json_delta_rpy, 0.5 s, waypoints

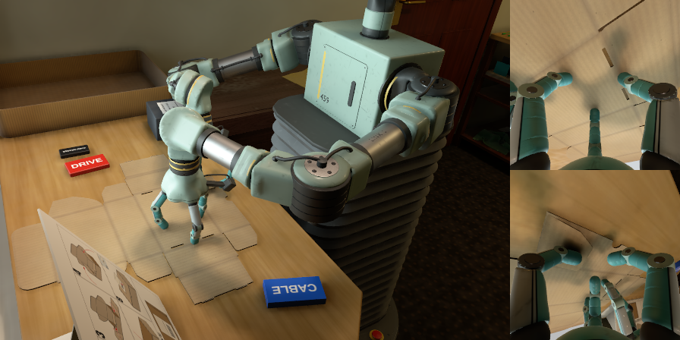R 430 -23 862, -1 37 -93, -2 93 37, 41, tips 0 -29 133, 24 14 133, -24 14 133. L 527 71 857, 0 -1 -100, -1 100 -1, 76, tips 0 46 146, 40 -23 146, -39 -23 147. Base. Camera 773 750 1482, -43 -71 -55, -88 48 6

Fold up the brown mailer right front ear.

{"right": {"position": {"x": 1.4, "y": -29.4, "z": 55.2}, "rotation": {"roll": 0.0, "pitch": 0.0, "yaw": -0.1}, "thumb": {"thumb_x": 0.0, "thumb_y": 0.6, "thumb_z": -0.9}, "index": {"index_x": 0.3, "index_y": 0.6, "index_z": -0.1}, "middle": {"middle_x": -0.4, "middle_y": 0.6, "middle_z": -0.1}}, "left": {"position": {"x": -0.5, "y": -0.2, "z": -9.2}, "rotation": {"roll": 0.6, "pitch": 0.1, "yaw": 0.0}, "grip": 0.59, "thumb": {"thumb_x": 0.0, "thumb_y": 0.5, "thumb_z": 0.6}, "index": {"index_x": 4.0, "index_y": -5.0, "index_z": 1.0}, "middle": {"middle_x": -4.0, "middle_y": -2.0, "middle_z": 1.0}}, "base": {"forward": 0.0, "left": -0.1, "turn_left": 0.0}}
